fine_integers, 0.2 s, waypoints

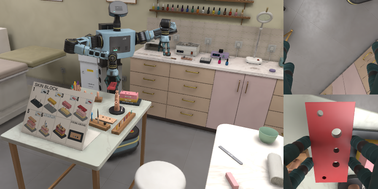R 402 -196 106, -1 -1 -100, 60 80 -1, 50, tips 19 -33 130, 19 33 131, -19 33 131, -19 -33 131. L 424 237 329, 0 0 -100, -97 26 0, 112, tips 19 66 131, 19 -66 131, -19 -66 131, -19 66 131. Base. Camera 1982 -887 809, -78 47 -41, 50 87 4
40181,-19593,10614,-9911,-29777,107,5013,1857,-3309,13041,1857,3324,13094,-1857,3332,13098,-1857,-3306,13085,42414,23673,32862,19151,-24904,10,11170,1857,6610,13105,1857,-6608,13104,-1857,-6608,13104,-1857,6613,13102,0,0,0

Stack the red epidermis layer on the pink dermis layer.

41462,-18861,11705,-13159,-28499,20,3504,1857,-1884,12743,1857,1113,12589,-1857,1121,12594,-1857,-1042,12527,42409,23660,32872,19147,-24899,29,11170,1857,6610,13104,1857,-6608,13104,-1857,-6608,13104,-1857,6613,13101,10,10,0
